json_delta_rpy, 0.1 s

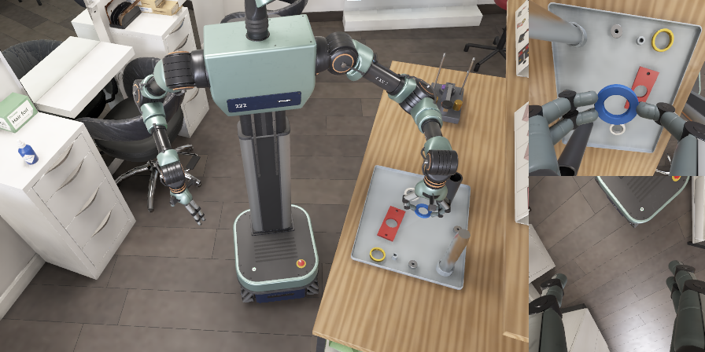R 159 -338 816, 0 0 -100, 64 77 0, 126, tips 0 -75 146, 12 74 147, -12 74 147. L 415 461 1017, 0 1 -100, -37 -93 -1, 43, tips 0 31 130, 12 -29 131, -12 -29 131. Base. Camera 1127 -48 2129, -64 2 -77, 10 99 -6

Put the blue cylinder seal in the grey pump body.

{"left": {"position": {"x": -0.4, "y": -0.9, "z": 2.2}, "rotation": {"roll": 0.1, "pitch": -0.1, "yaw": 0.1}, "grip": 0.23}}
